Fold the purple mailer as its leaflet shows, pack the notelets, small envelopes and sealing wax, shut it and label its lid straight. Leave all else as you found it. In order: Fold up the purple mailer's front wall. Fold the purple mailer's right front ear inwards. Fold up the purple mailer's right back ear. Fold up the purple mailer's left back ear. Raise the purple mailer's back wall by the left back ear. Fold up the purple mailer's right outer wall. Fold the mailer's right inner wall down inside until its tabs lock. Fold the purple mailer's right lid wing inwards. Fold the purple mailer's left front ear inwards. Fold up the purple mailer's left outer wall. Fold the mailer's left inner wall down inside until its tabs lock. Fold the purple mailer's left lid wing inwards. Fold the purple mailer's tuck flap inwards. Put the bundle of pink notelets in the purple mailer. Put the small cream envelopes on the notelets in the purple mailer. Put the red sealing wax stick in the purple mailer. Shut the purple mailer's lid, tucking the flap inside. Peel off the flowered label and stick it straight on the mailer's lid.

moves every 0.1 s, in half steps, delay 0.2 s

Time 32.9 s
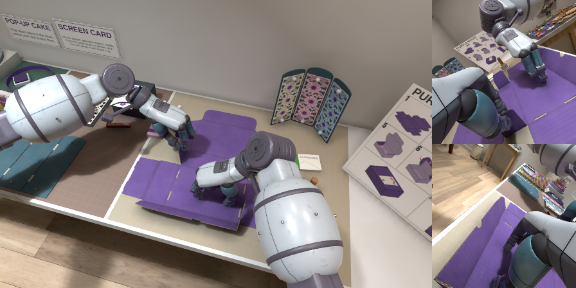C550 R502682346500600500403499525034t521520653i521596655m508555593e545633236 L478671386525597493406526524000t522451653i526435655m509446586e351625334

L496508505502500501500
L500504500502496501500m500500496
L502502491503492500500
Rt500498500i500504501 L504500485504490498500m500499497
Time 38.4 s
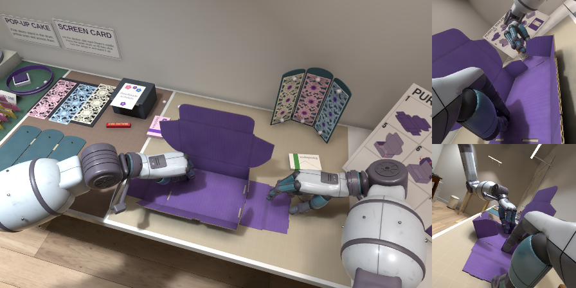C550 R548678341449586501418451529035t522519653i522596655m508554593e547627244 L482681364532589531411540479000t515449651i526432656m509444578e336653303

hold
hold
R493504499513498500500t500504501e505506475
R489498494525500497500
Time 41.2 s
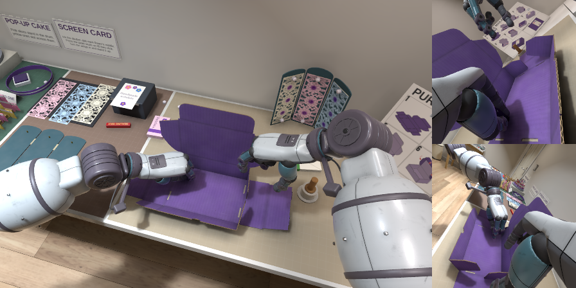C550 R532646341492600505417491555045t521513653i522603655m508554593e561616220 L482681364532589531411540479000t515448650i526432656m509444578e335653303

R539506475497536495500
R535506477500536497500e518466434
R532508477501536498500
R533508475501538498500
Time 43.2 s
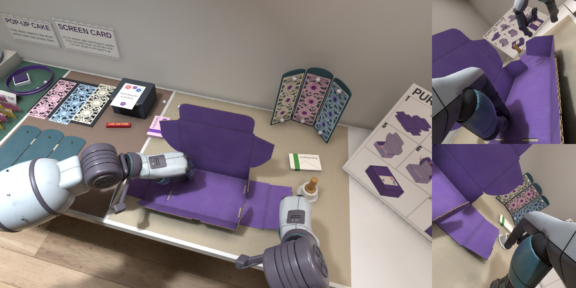C550 R551673320537592514518478596045t521513653i522603655m508554593e542634175 L482681364532589531411540479000t515448650i526432656m509444578e336653303

hold
R500506503
R502502504t500504500i500499500
R503494505496492505500t500507500i500495500
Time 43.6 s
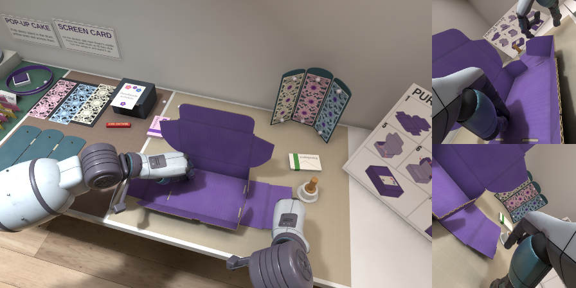C550 R551674320539591514520477595045t521513653i522603655m508554593e539636176 L482681364532589531411540479000t515448650i526432656m509444578e336653303

R509486508491484508500
R515478510487474513500i500495500
R515474513486470517500t500502500m500500499
R515470513484468520500t501510499i501490499m500500497
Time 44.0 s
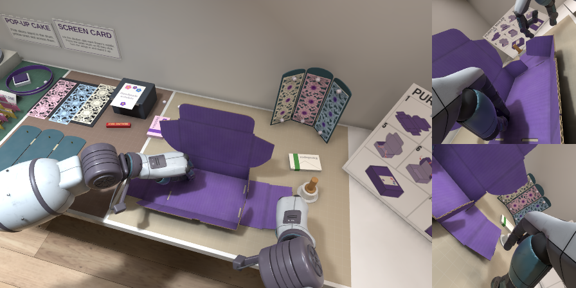C550 R552670322532594513508484598036t521519653i522598655m508554593e549627177 L482681364532589531411540479000t515448650i526432656m509444578e336653303

R515470513484468520500t500500499i500498500m500500499
R517470514484468520500t500498500i499501500m500500501
R516474515484466520500t499497500i499501500
R515476520486466517500t500501501
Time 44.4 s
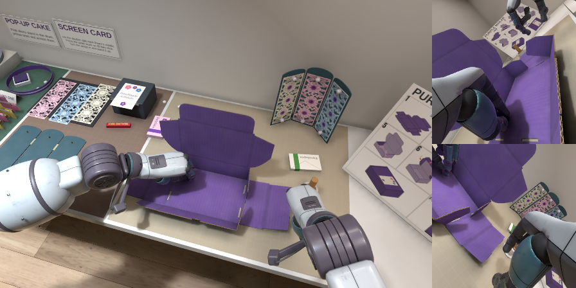C550 R554664323519598508489494599032t522522653i522594655m508554592e564604182 L482681364532589531411540479000t515448650i526432656m509444578e336653303

R513484521489466514500t500502500
R509490520493464512500
R506494521497462510500
R505500522500460510500
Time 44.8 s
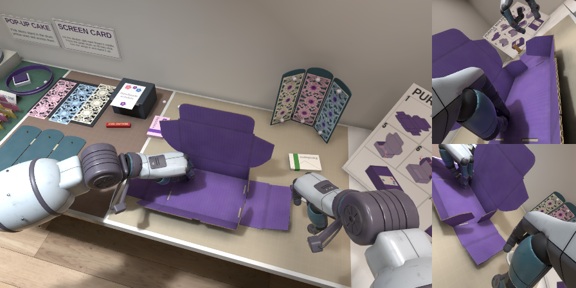C550 R556660327508600503465500594031t521523653i521594654m508554593e569597190 L482681364532589531411540479000t515448650i526432656m509444578e336653303

R507502524499460507500
R505504525499460507500
R504506524499462507500
R504510521501462506500
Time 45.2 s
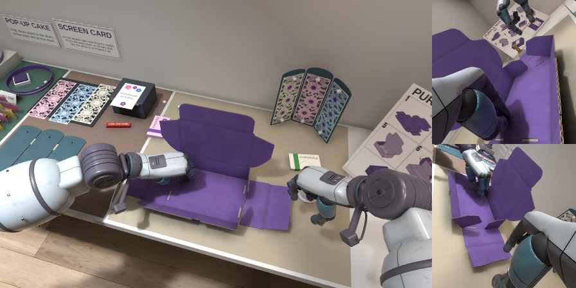C550 R557659331499600505436496577031t521523653i521594654m508554593e567604199 L482681364532589531411540479000t515448650i526432656m509444578e336653303

R505510519501462506500t500501500i500499500
R506512521503466513500t500504500i500496500
R506516521506470518500
R506522518509474523500t500504500i501496500
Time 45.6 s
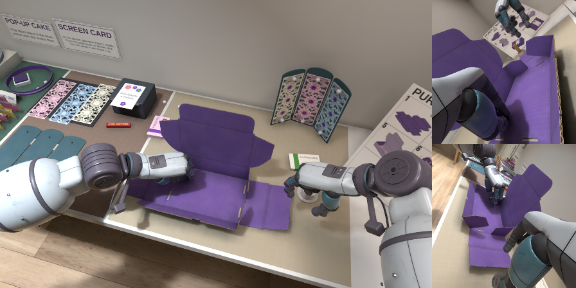C550 R557661334492600506421490560029t521524653i522593654m508554593e564611211 L482681364532589531411540479000t515448650i526432656m509444578e336653303

R506524515511476527500t500504500i501496500
R504528514511476527500t501506499i501494499m500500499
R504530514511476527500t500499500i499500500m500501500
R506530515511476527500t499500500i499500500m501500500
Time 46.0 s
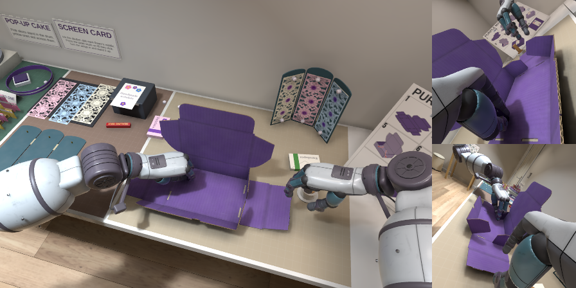C550 R557665337469594512415467540020t522530653i523586654m508554593e559618222 L482681364532589531411540479000t515448650i526432656m509444578e336653303

R503530515510476526500t500504500i500496500m500500499
R495530516501480521500t500503500i500497500m500500499
R485528516490486515500t500495500i499504500m499500500
R479522513484492507500t500489500i499511500m500500501
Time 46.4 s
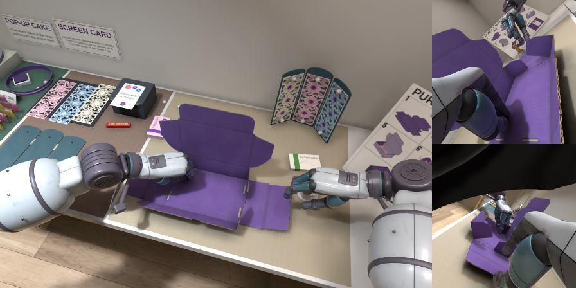C550 R555671339450586511417449525017t522532653i523585654m509554592e553623237 L482681364532590531411540479000t515448650i526432656m509444578e336653303

R476518511480498502500t500489500i499510500
R480526509486500499500
R482536506496500499500
R486530504508506494500
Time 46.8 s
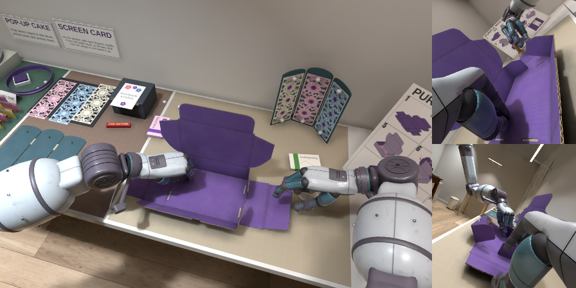C550 R551674340448586501418450528033t521521653i522595654m509554593e550623244 L482681364532589531411540479000t515448650i526432656m509444578e336653303

R489516501516514490500
R488504498521518487500
R487504497521518486500
R486506499521516486500
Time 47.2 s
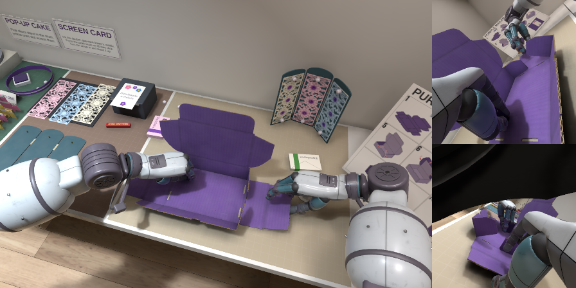C550 R548678341455588513417453530034t522520653i522596654m509554593e550628233 L482681364532589531411540479000t515448650i526432656m509444578e336653303

R487504500522514489500e505512431
R494496498514498501500
R501486496504480514500
R504488501500482513500
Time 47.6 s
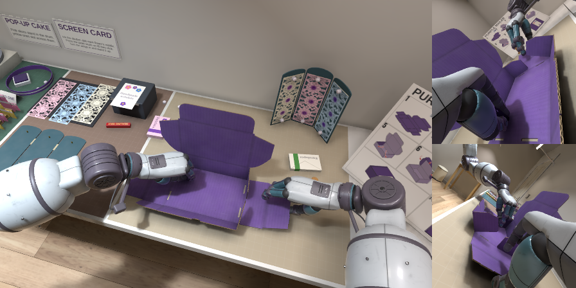C550 R545677340463589528416455530035t522520653i522596654m509554593e551630221 L482681364532589531411540479000t515448650i526431656m509444578e336653303

hold
hold
hold
hold
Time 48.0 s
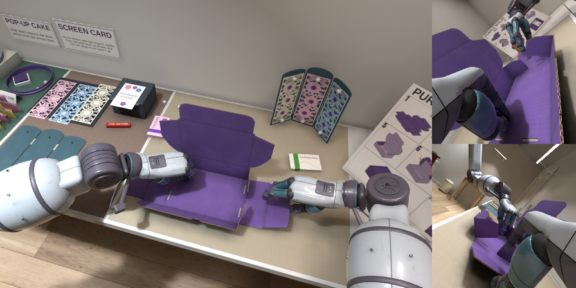C550 R545675340456586525416450523035t522520653i522596654m509554593e550629226 L482681364532589531411540479000t515448650i526431656m509444578e336653303

R502496504503510500500
R499486504507522498500
R495476503504520493500
R491472508498512490500
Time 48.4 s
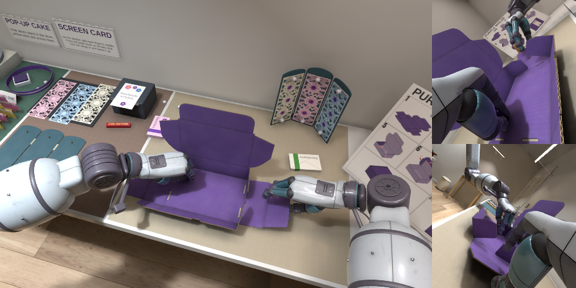C550 R545674341459586530418451528035t522520653i522596654m509554593e551630221 L482681364532590531411540479000t515448650i526431656m509444578e335653303

R487466513493502489500
R481464513492496491500
R474456513491494492500
R467452515491494492500
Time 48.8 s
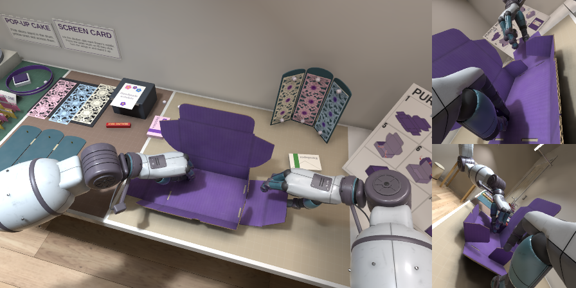C550 R542666342466590528415458532035t522520653i522596654m509554593e554627218 L482681364532589531411540479000t515448650i526431656m509444578e336653303

R458450517491494492500e516476518
R448454519491494492500e512478523
R441462522489492491500
R437468523489490491500
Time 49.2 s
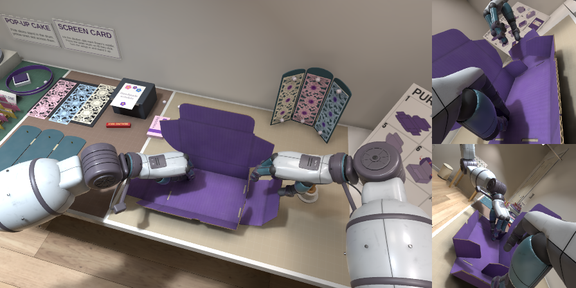C550 R532654345472594519411467531035t522519653i522596654m509554593e557622222 L482681364532589531411540479000t515448650i526431656m509444578e335653303

R435480522488490493500
R441486519488492493500t500499500i500502500
R476490507491504492500t500495500i500506500
R518492491492518491500t500493500i500508500
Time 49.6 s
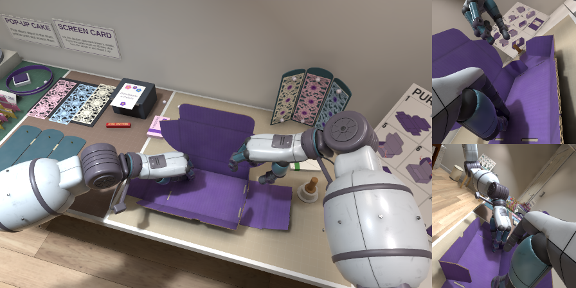C550 R519650348477597510407475528036t522519653i521597654m509554593e556621232 L482681364532589531411540479000t515448650i526431656m509444578e336653303

R543494479490528490500
R550492477490532487500i500503500
R550490477491532485500
R547494477491532485500
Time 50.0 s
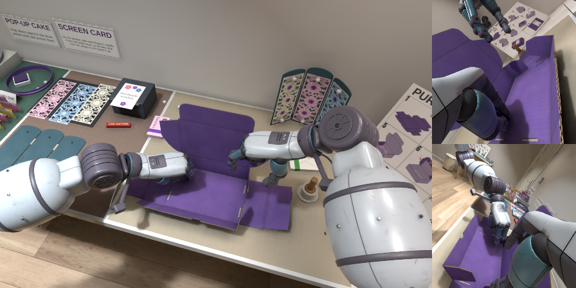C550 R527648344487599507412485545046t522513653i521603654m509554593e560616224 L482681364532590531411540479000t515448650i526431656m509444578e335653303

R546498476492534488500
R543502476494534492500e524460445
R540504476497536495500
R536506478500536497500
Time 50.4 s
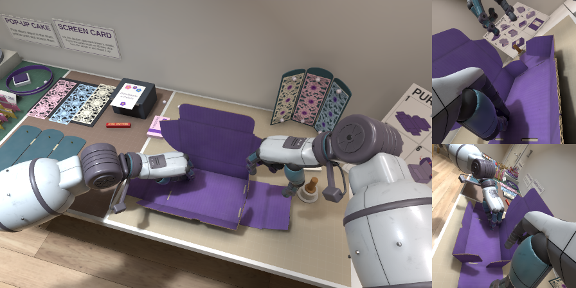C550 R536646338497600503425496566046t522512653i521604654m509554593e566608213 L482681364532589531411540479000t515448650i526431656m509444578e335653303

R533508475501536498500
R533510475501536498500
R533512475501538498500
R530516476503538500500
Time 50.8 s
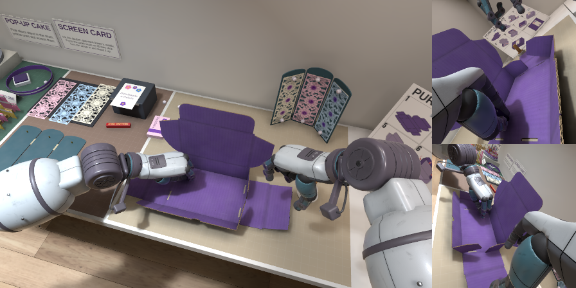C550 R543647332500600503445497583046t522512653i521604654m509554593e569599200 L482681364532589531411540479000t515448650i526431656m509444578e335653303

R526520477505536497500
R525522479505536494500
R521526481506534489500
R517530483509532486500
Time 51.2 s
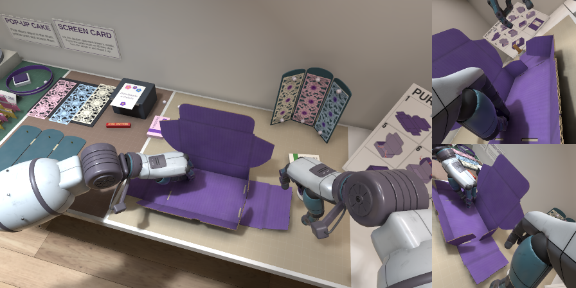C550 R549650327504600505470496595046t522512653i521604654m509554593e571589189 L482681364532589531411540479000t515448650i526431656m509444578e335653303

R513534485510532485500
R510538485510532485500
R507542488510532485500
R505546491511534483500
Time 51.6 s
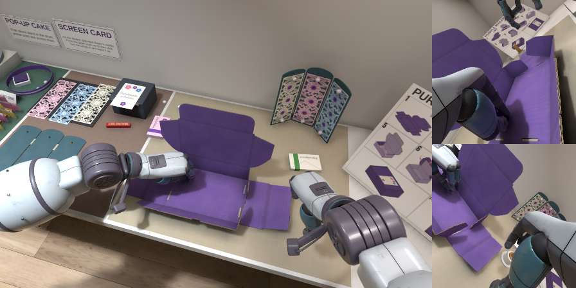C550 R552656323516598510492491599046t522512653i521604654m509554593e570588182 L482681364533589531411540479000t515448650i526431656m509444578e335653303

R498558496511532480500
R490568500512528479500
R485566503511524480500
R486554504508520484500
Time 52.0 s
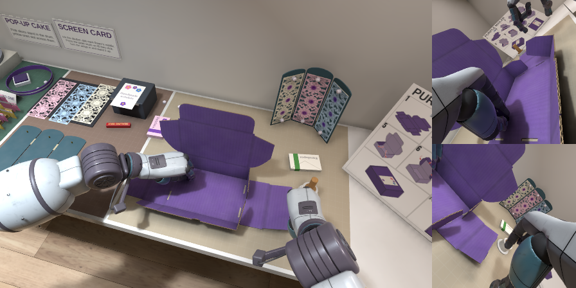C550 R552667321530594513512482598046t522512653i521604654m509554593e559612177 L482681364532589531411540479000t515448650i526431656m509444578e335653303

R491534505505512488500e459558503
Re486520504
hold
hold
